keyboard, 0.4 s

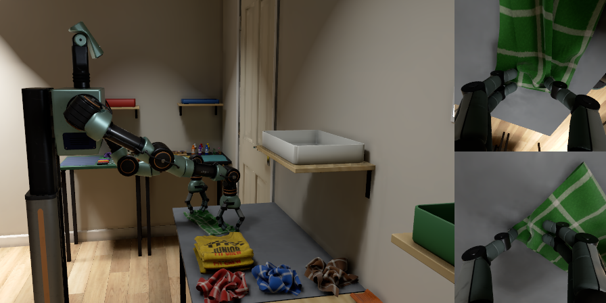R 18 632 1656, 2 100 5, -96 0 27, 37, tips 0 -28 146, 12 26 147, -12 26 147. L -143 631 1882, 2 100 -8, -80 -3 -59, 40, tips 0 30 146, 12 -27 147, -12 -28 146. Base. Camera 1413, 0 18 98, 100 -1 0

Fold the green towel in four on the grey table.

R> d3 s1 x1 L> d8 w5
